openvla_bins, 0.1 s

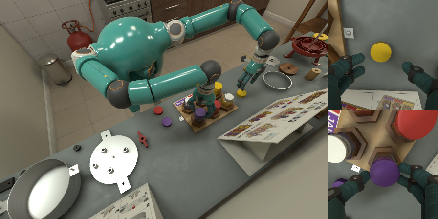R 163 10 678, 6 57 82, 86 39 -33, 44, tips 0 -30 146, 12 33 147, -12 30 147. L 434 -133 778, 8 60 80, 87 -44 24, 61, tips 0 40 145, 12 -38 146, -12 -38 146. Base. Camera 1464, -6 -57 -82

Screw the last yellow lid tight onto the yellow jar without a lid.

128 128 128 129 142 148 55 128 136 126 128 122 126 128 122 126 128 128 128 128 128 128 124 128 128 128 128 128 128 128 128 128 128 128 128
